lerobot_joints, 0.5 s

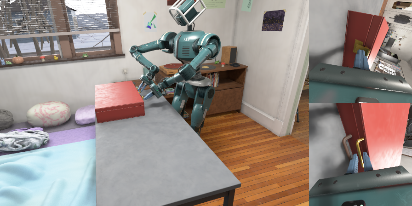R joints 76 44 -119 130 -160 89 32, 391 -202 107, 60 -23 -77, 72 -26 64, 17. L joints 70 13 -120 107 -6 -74 21, 445 -42 95, 81 -31 -50, 47 -17 87, 0. Torso joints 454. Base. Camera 1198 1139 666, -53 -75 -40, -80 59 -5
{"right_j1.pos": 75.9, "right_j2.pos": 44.1, "right_j3.pos": -118.5, "right_j4.pos": 130.2, "right_j5.pos": -159.7, "right_j6.pos": 89.5, "right_j7.pos": 32.1, "right_grip.pos": 15, "left_j1.pos": 69.8, "left_j2.pos": 13.5, "left_j3.pos": -120.2, "left_j4.pos": 106.7, "left_j5.pos": -5.9, "left_j6.pos": -73.7, "left_j7.pos": 20.6, "left_grip.pos": 0, "t1.pos": 454.5, "forward.pos": 0.0, "left.pos": 0.0, "turn_left.pos": 0.0}

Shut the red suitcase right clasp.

{"right_j1.pos": 80.6, "right_j2.pos": 48.0, "right_j3.pos": -114.2, "right_j4.pos": 136.1, "right_j5.pos": -150.4, "right_j6.pos": 90.4, "right_j7.pos": 28.2, "right_grip.pos": 19, "left_j1.pos": 67.4, "left_j2.pos": 13.5, "left_j3.pos": -120.4, "left_j4.pos": 110.9, "left_j5.pos": -7.5, "left_j6.pos": -80.6, "left_j7.pos": 20.8, "left_grip.pos": 0, "t1.pos": 454.5, "forward.pos": -0.1, "left.pos": 0.0, "turn_left.pos": 0.0}
